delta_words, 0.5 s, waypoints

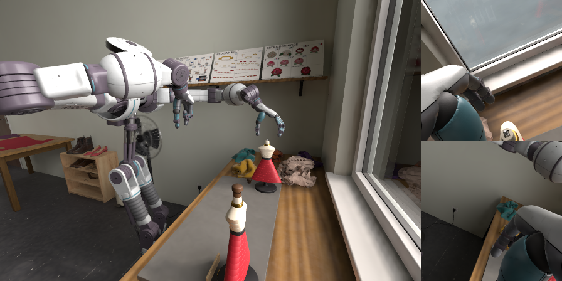R -141 138 903, -17 98 7, 42 1 91, 31, tips 22 22 154, 21 94 155, 9 54 92. L 308 236 1041, -6 99 -16, -94 0 34, 92, tips 22 -3 153, 34 -116 154, 9 -114 154. Base. Camera 1378, -1 25 97, 100 4 0

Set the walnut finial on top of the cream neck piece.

R right 0 open 1t500500500i500500500m500500500 L right 5 down 53 away 48 tipaway 2 ccw 10 tipright 1 close 38t500481500i500521500m500519500 B500500500
